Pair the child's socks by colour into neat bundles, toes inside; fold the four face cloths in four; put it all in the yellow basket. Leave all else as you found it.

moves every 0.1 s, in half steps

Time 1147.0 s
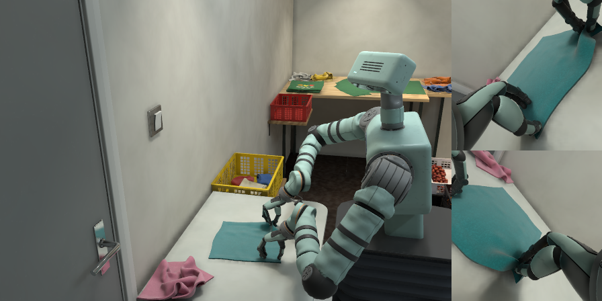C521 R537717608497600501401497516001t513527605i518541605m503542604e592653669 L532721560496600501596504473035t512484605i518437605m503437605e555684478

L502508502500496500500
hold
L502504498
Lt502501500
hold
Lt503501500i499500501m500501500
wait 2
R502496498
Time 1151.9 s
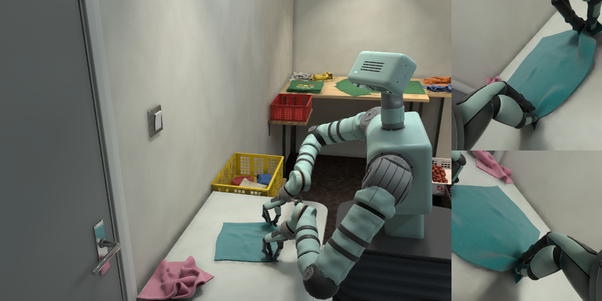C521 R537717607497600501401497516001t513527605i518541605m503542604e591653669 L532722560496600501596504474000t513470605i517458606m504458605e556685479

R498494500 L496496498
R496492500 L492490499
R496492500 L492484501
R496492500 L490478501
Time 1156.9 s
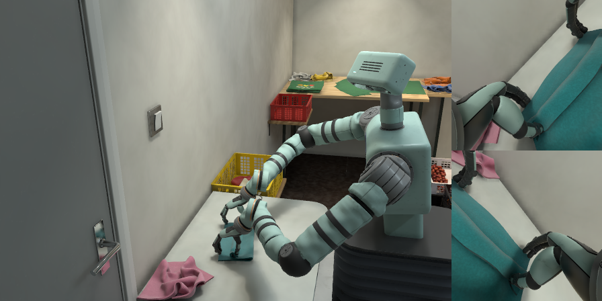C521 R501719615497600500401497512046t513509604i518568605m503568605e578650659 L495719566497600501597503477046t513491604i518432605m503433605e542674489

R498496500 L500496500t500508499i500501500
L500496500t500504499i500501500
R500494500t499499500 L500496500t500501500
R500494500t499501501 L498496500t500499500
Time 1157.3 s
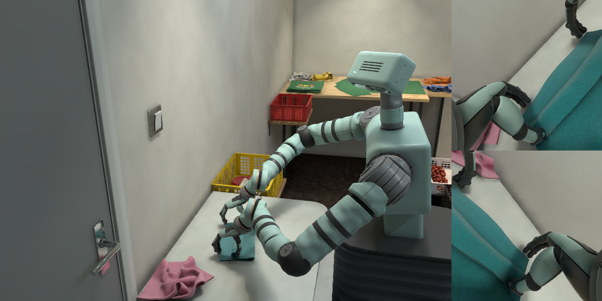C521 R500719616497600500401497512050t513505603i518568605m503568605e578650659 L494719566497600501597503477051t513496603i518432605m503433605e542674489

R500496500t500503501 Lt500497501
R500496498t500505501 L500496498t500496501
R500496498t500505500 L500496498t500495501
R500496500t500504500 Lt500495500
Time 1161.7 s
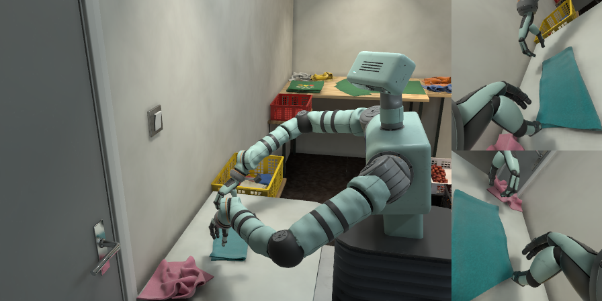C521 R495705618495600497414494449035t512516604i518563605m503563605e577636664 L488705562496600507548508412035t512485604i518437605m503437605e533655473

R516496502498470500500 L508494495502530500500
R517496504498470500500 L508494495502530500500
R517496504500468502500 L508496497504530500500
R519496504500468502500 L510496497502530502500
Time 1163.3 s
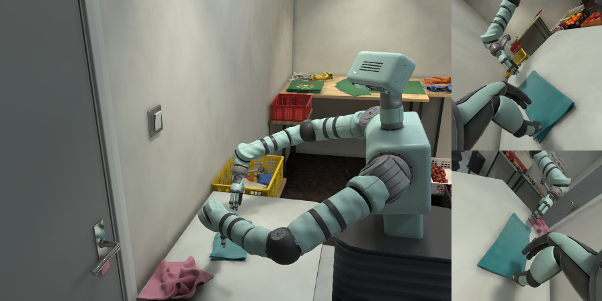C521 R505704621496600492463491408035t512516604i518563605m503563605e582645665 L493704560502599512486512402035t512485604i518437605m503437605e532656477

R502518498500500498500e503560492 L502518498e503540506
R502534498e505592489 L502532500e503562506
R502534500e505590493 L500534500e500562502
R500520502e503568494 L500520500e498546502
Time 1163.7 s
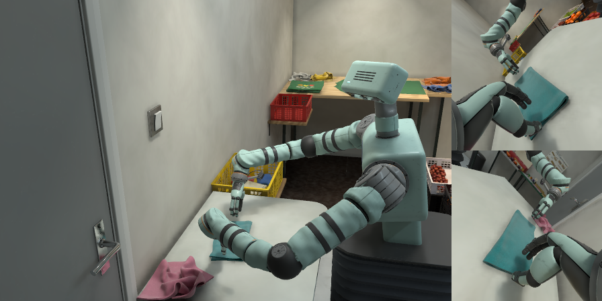C521 R505712621498600492463492408035t512516604i518563605m503563606e583662663 L493712560502599512486512402035t512485604i518437605m503437605e533667477

R502502500500500502500e501540492 L502502500e500524502
Re499514492
hold
L504498500
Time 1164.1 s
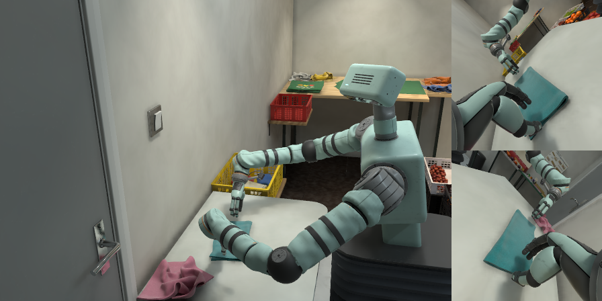C521 R506711620497600492463491408035t512516604i518563605m503563606e584667663 L493711560502599512486512402035t512485604i518437605m503437605e533670477

hold
hold
R500500498498496500500 L504502504
R498504496498494500500 L507504507
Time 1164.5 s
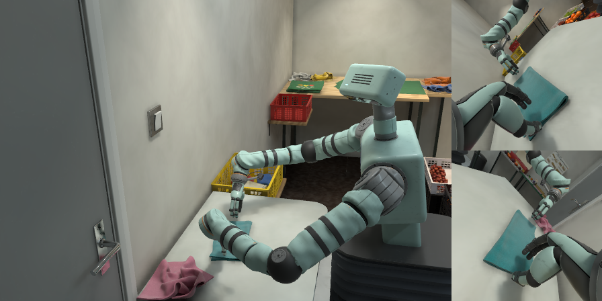C521 R505712620497600491464491407035t512516604i518563605m503563606e584667662 L493712561502599512486512402035t512485604i518437605m503437605e533670477

R495508494498492502500 L507508509502502500500
R495512492498490502500 L507512509
R495516492496488500500 L507514511502502500500
R495518494496486500500 L509516511
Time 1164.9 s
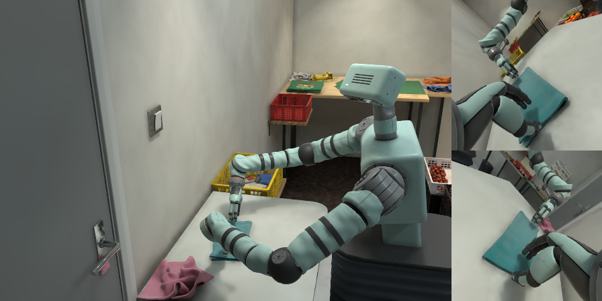C521 R503716619497599488473488405035t512516604i518563605m503563606e581668658 L494716563503599513484514402035t512485604i518437605m503437605e534672479

R498520496496486502500 L507518507500502502500
R500518498496488502500 L504518504500502502500
R502516498 L502518502502502500500
R502516498 L502516500
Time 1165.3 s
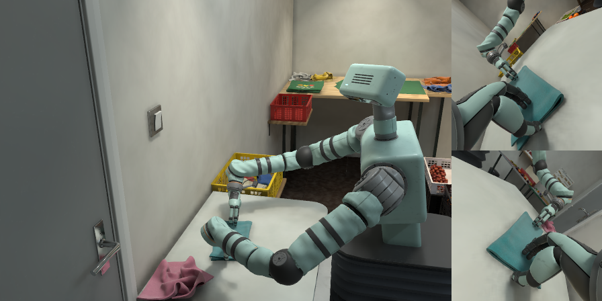C521 R503721618497599486479486403035t512516604i518563605m503563606e578670654 L495721564503599514483514403035t512485604i518437605m503437605e535674481

R502514500 L502512498
R502508500 L502508500
R504508500 L502508500
R502508500 Lt501500501
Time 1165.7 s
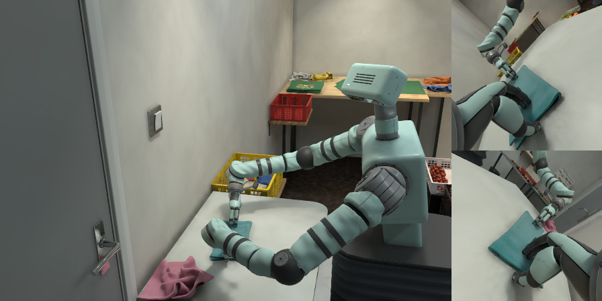C521 R503721618497599486479486403035t512516604i518564605m503563605e578670653 L495721564502599514483514403035t512484604i518437605m503437605e535675482

Lm500500501
Rt502499501 Lt502501501i500500501
Ri500499500
hold
Rt501501501i500497500m500497500 Lt501498501i500503500m500504500
R502508498t501504500i500494500m500495500 L502508502t501496500i500507499m500506499
R501508494t501505500m500495500 L503508506t501495500m500506499
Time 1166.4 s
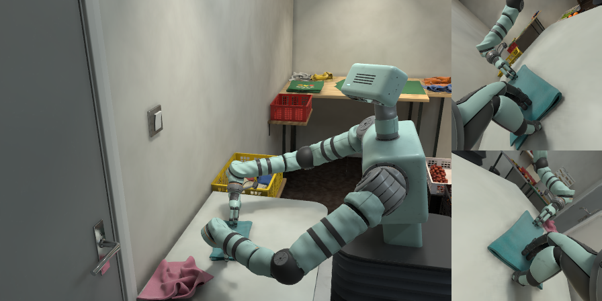C521 R503721618497599487479486403032t512516605i518560606m503560606e577670653 L495721564502599514483514402031t512484605i518441605m503440605e535675482

R501510492i500494500m500494500 L503510508t501494500i500506500m500506500
R501508494i500494500m500494500 L503508508i500505500m500505500
R501508494t500506500i500493500m500494500 L503508506i500505500m500505500
R499508494i500493500m500494500 L503508506t500494500i500506500m500506500
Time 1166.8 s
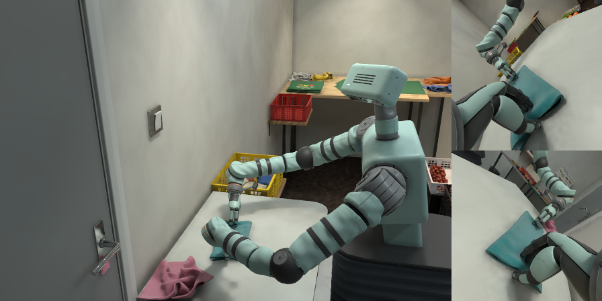C521 R503721617497599487479486403023t512519605i518554606m503554606e577670652 L495721565502599514483514402023t512482605i518446606m503445606e535675483

R501508494t500506500i500492499m500494499 L503508508t500493500i500506500m500506500
R501508494t500506500i500492499m500494499 L503508508t500493500i500506500m500506500
R501508494t500506499i500492499m500494499 L503508506t500493499i500507499m500506499
R502508496t500506500m500495500 L503508506t500493499i500507499m500506499
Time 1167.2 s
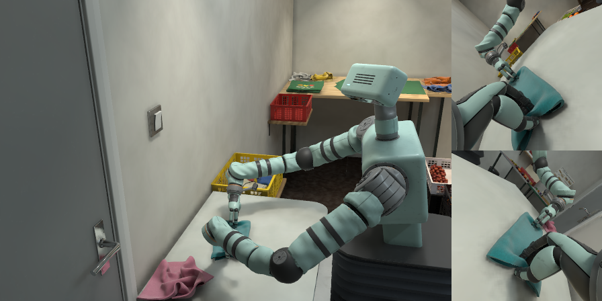C521 R502721615497599486479486403012t512524605i518548606m503548605e577671652 L495721567502599514483514403012t512476605i518452606m503451606e535675484

R502508496t500506499i500497499m500495500 L503508506t500492499i500507499m500506499
R502508496t500506500i500499499m500495500 L503508506t500498500i500503500m500505500
Rt501504500 Lt501493499i500504499m500502500
Rt501510497i499494498m500498498 Lt502483495i499509496m501504498
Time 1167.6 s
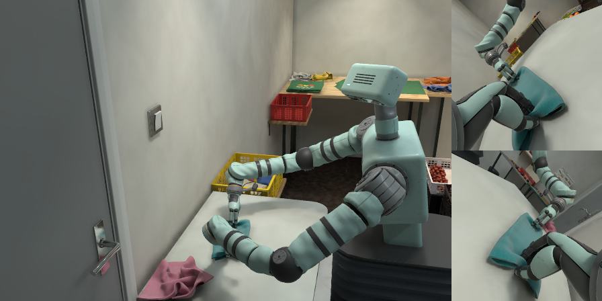C521 R502721614496599486479486403009t512524606i518547605m503546606e577671651 L496721568502599514483515403009t512477606i518456606m503455605e534675485

Rt502519494i499488496m501495497 Lt503476492i499513494m501506497
Rt503524491i498484494m501493496 Lt503474491i498515494m500507497
Ri498485494 Li498514494
Ri496487494 Lm500506497
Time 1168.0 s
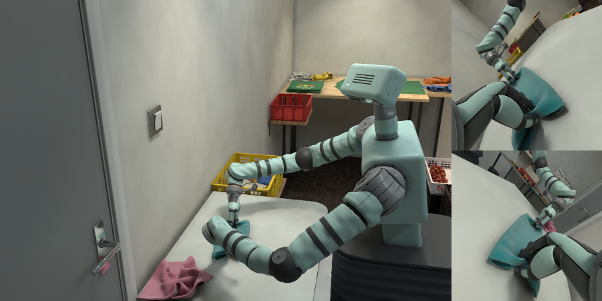C521 R502721614497599486479485403003t512528605i522542605m504545604e577671651 L495721568502599515483515403005t512474605i517457606m503456605e534675485

Ri494490495 Li497514494m501506497
Ri496489495
Ri500487494m500494498
Lt505475491m500506498
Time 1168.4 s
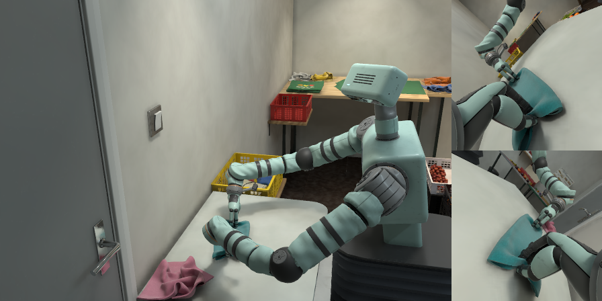C521 R502721614496599486479485403003t511528604i522542605m504544604e577671651 L496721568502599515483515403005t510474605i514457606m504457604e535676485

hold
Ri494490496
Li502516493m501506497
R504504500t504521492i495489495 L500504500
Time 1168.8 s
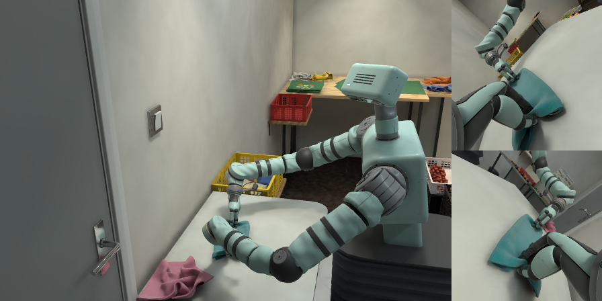C521 R502721614497599486479485403002t510528604i518543605m504544604e577671651 L496721568502599515483515403005t511474605i516457606m504457605e535676485

R504500498504500498500i498487494m500493497 L502500500496500500500
R504492496t505521492 L504492502
R503482494506502499500t505522492i500486494 L504484502494502501500i498515493
R505474491506502499500 L506476503494502501500
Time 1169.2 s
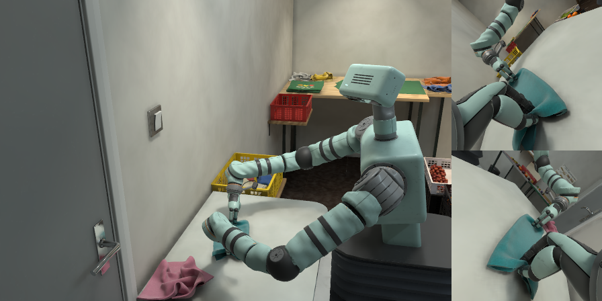C521 R502719613498599489478489403002t508528604i514543605m503543604e577670653 L496719569502599511482511402004t512474605i518457606m504457605e533674485

R507470491506502499500 L509470505494502501500
R509470489506502499500 L506468503494502501500
R507468489506502497500 L507468505494502501500
R505470491504502498500i502486494 L505470506494502501500
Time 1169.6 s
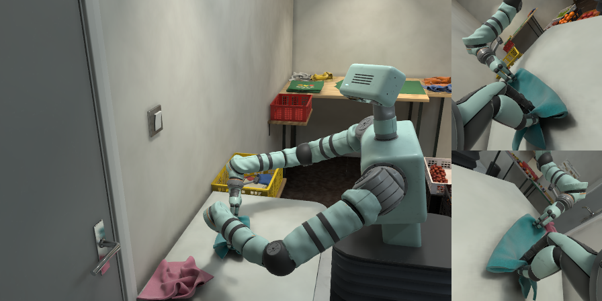C521 R504712611499600494477494403003t508528604i515543605m503543604e577667655 L497713570501600507481507402004t512474605i518458606m504457605e531670485

R505474491504502500500 L504474504496502500500
R505478491504502500500 L504478504496502500500
R503482494t506523491 L504482502
R504488498502500500500 L504488500498500500500
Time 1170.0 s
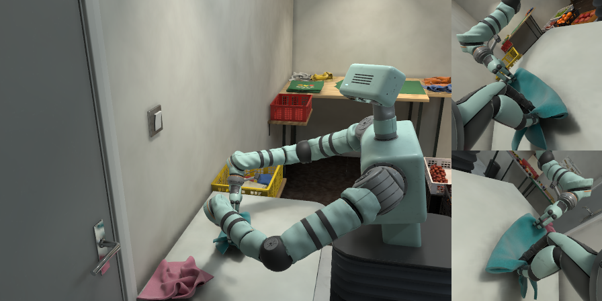C521 R504709610499600496476496403002t509528605i516542605m503543604e577665657 L497709570501600504480504402004t512474605i518458606m504457605e529667485

hold
hold
hold
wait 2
R508488495 L506488497500502502500
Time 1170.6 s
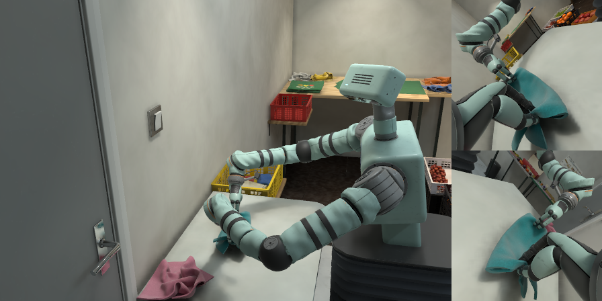C521 R504708610499600497476496403002t509528605i516542605m503543604e577665657 L497708570501600504480504402004t512474605i518458606m504457605e529667485

R513480491500502500500 L512480495
R519472486 L515472488500502500500
R522468482500502500500 L516466484500504498500
R524464477500502500500 L520464482500504500500
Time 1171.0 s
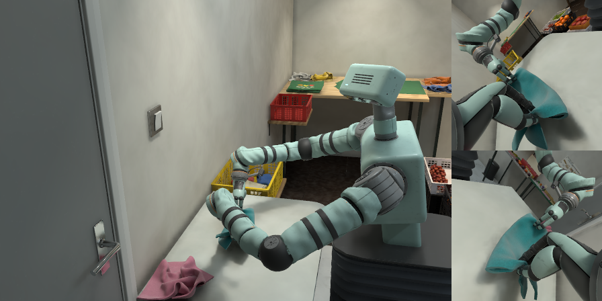C521 R508702606499600497474497403002t509528605i516542605m503543604e578663660 L500702568501600504477504403004t513474605i518458606m504457604e528664482

R528464475500502498500 L522464478500504500500
R529466471500502498500 L522466476500506498500
R527468469500502500500 L520468476
R527472467 L521472474500504500500
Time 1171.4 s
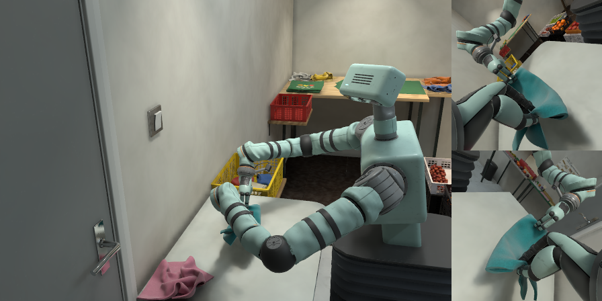C521 R514695600499600497473497404002t509528605i516542605m503543604e579660662 L505695562501600504475504403004t513474605i518458606m504457604e529660476

R526474465498502500500 L521474470
R526474463 L520474466500502498500
R526476461500502500500 L520478464500504498500
R524480459 L519482466
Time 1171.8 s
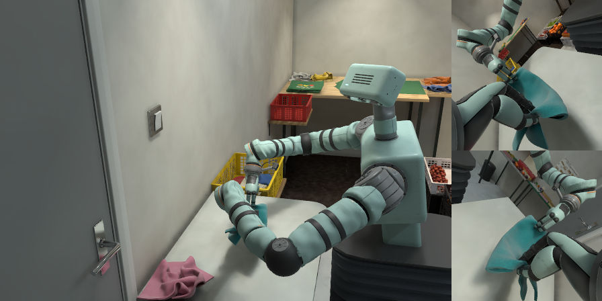C521 R519690591498600497471497404002t509528605i516542605m503543604e579659663 L509690555501600504472504404004t513474605i518458606m504457604e531657468

R520484464 L517484468
R517488470 L513488472498502500500
R512492479 L510492479
R509494489 L507494489
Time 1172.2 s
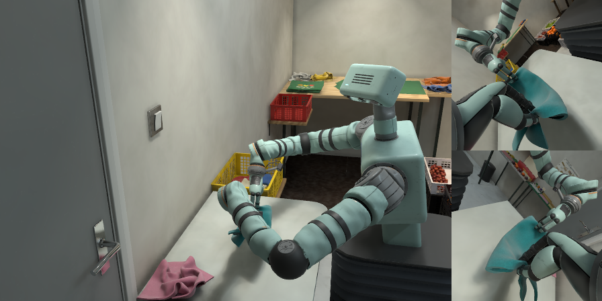C521 R522689585499600497471497404002t509528605i516542605m503543604e577658661 L511689549501600503471503404004t513474605i518458606m504457604e533655462

hold
R502498500
hold
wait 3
B500497500
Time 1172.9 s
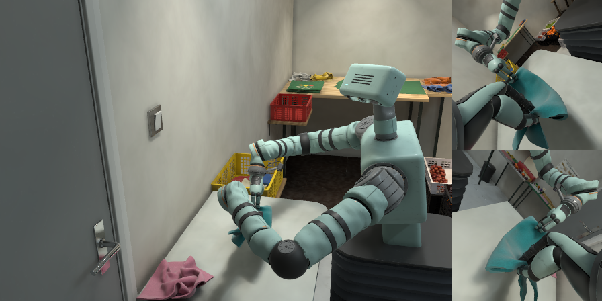C521 R522689585499600497471496404002t509528605i516542605m503543604e577658661 L511689549501600503471503404004t513474605i518458606m504457604e533655462

B500490500
L502496504 B500483500
B500476500
B500469500
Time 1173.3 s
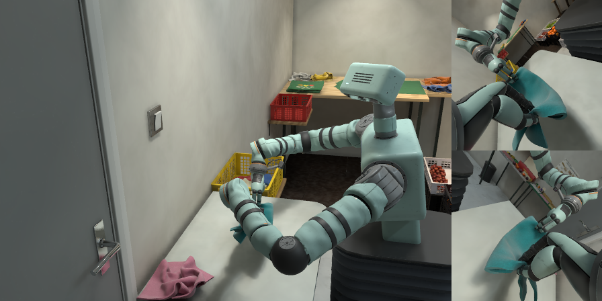C521 R524689591499600497471497404002t509528605i516542605m503543604e579658668 L513689555501600503471504404004t513474605i518458606m504457604e535655469

B500463500
B500457500
B500452500
B501447500
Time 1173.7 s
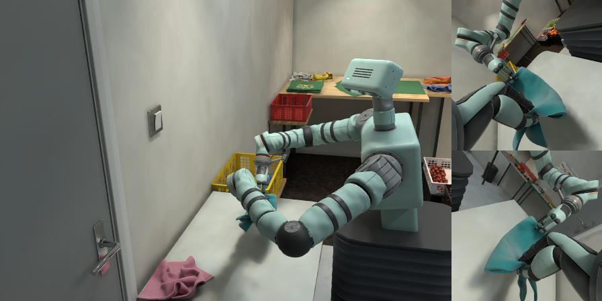C521 R529689609499600497471497404002t509528605i516542605m503543604e584658686 L519689573501600503471504404004t513474605i518458606m504457604e541655487

B501442500
B500439500
B500436500
R504496500500502500500 B500433500
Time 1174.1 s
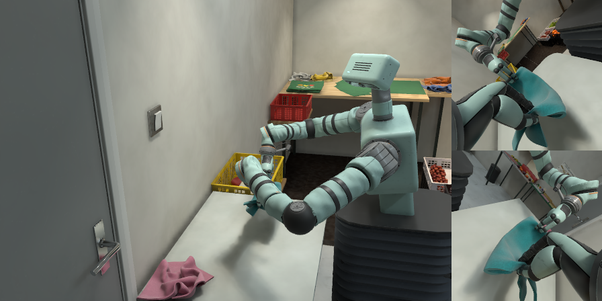C521 R537689636499600497471496404002t509528605i516542605m503543604e592658712 L526689600501600503471503404004t513474605i518458606m504457604e548655513

B500431500
R502496502500500500500 B500430500
B500430500
B500430500
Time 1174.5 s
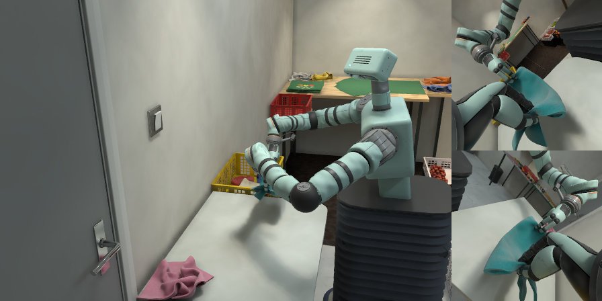C521 R546688666499600497471496404002t509528605i516542605m503543604e601658742 L535688630501600503471503404004t513474605i518458606m504457604e557655542

B501431500
B501433500
B500436500
B500439500
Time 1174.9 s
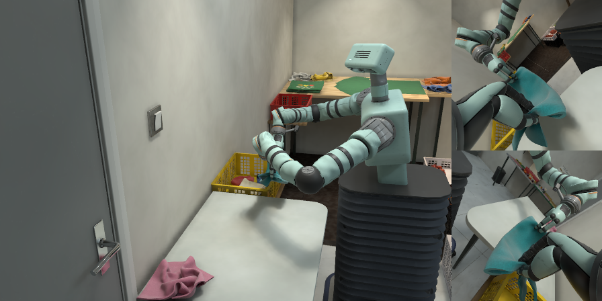C521 R554688695499600496471496404002t509528605i516542605m503543604e609658771 L544689659501600503471503404004t513474605i518458606m504457604e566655571

B500443500
B500448500
B500453500
B500458500
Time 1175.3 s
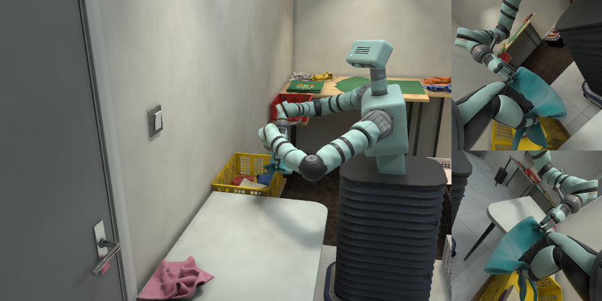C521 R561688718499600496471496404002t509528605i516542605m503543604e616658794 L551688682501600503471503404004t513474605i518458606m504457604e572655594

B500464500
B500470501
B500477500
B500484500
